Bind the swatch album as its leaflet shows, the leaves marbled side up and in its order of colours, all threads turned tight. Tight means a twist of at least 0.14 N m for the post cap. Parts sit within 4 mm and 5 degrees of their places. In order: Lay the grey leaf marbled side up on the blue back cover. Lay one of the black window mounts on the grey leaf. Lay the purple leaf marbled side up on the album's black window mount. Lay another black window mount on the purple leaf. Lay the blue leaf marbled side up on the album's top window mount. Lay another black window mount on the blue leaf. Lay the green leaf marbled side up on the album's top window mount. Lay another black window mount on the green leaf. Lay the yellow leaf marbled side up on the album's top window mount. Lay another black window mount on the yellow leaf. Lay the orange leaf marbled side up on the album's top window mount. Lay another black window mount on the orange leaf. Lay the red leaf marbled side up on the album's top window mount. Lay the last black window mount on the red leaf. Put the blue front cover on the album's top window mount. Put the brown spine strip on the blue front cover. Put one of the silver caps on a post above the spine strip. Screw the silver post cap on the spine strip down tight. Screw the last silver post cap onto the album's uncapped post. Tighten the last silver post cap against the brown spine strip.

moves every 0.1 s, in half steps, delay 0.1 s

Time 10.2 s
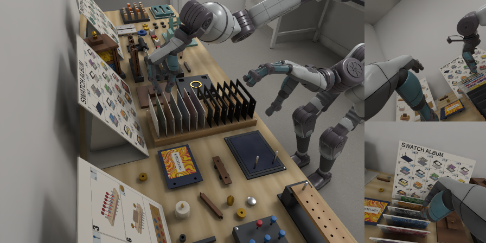C543 R485628431502595470400499492000t522544653i524573655m509554593e567619541 L555608391422557475554582516119t521522647i530362648m506361649e713641371

hold
R500516500
R500530500500500498500
R502534500
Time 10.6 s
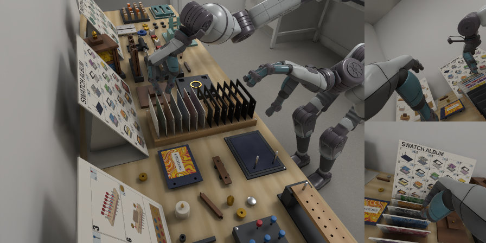C543 R485632431502595470400500492000t522544653i524573655m509554593e568621542 L555608391422557475554582516119t521522647i530362648m506361649e713641371

R500526500 L500500500
R500520500
R500514500
R500508500
